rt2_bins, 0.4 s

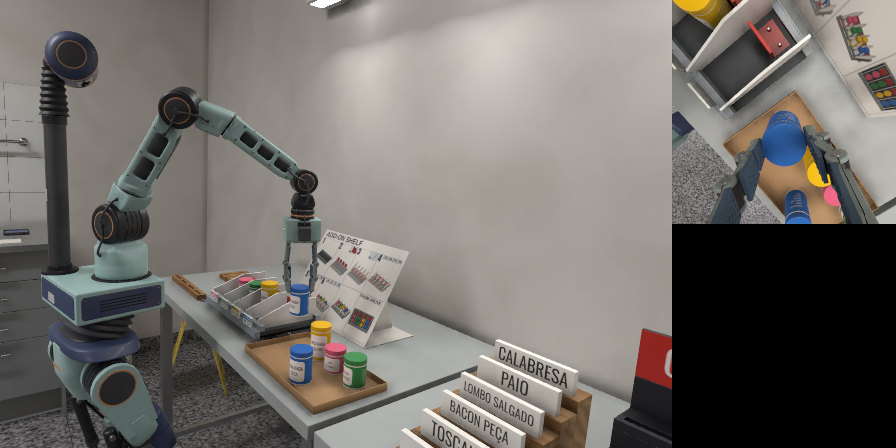R 361 -356 1037, 0 0 -100, 83 -56 0, 52. Base. Camera -477 -1231 1382, 74 66 -14, 67 -74 5

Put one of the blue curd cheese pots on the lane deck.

0 148 185 158 127 129 110 163 128 128 128
